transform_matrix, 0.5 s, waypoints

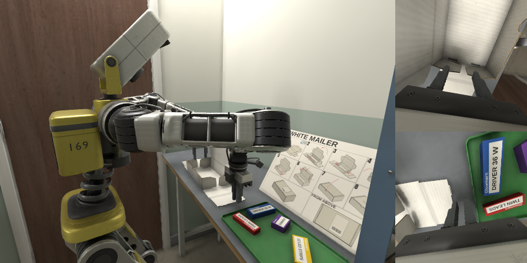R 407 -211 38, 0 0 -100, -17 -99 0, 14. L 497 163 74, 2 -1 -100, -97 23 -3, 54. Base. Camera -81 -677 455, 54 81 -23, 83 -56 -1
right matrix: 0.985 -0.172 0.003 0.407 -0.172 -0.985 0.000 -0.211 0.003 0.000 -1.000 0.038; gripper: 0.014
left matrix: -0.231 -0.973 0.025 0.497 -0.973 0.231 -0.005 0.163 -0.001 -0.025 -1.000 0.074; gripper: 0.054
base: 0.000 0.000 0.000

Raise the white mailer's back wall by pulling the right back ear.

right matrix: 0.985 -0.172 0.000 0.408 -0.172 -0.985 -0.001 -0.210 0.000 0.001 -1.000 0.037
left matrix: -0.231 -0.973 0.005 0.496 -0.973 0.231 0.001 0.164 -0.002 -0.005 -1.000 0.060; gripper: 0.049
